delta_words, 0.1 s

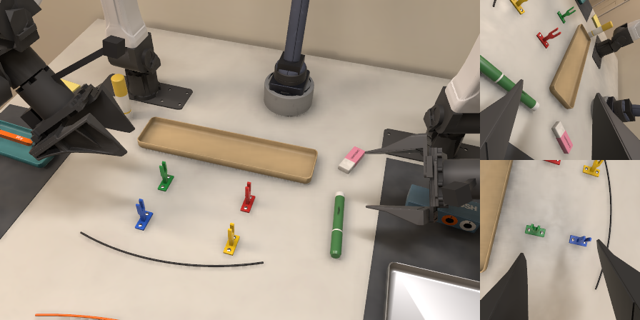R -179 475 506, 55 81 -21, 6 -29 -96, 75. L 191 496 437, -87 37 32, 0 -66 75, 75. Camera 604, 0 72 69, 100 1 0

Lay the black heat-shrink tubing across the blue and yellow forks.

R right 8 down 6 near 22 tipnear 8 ccw 19 tipleft 7
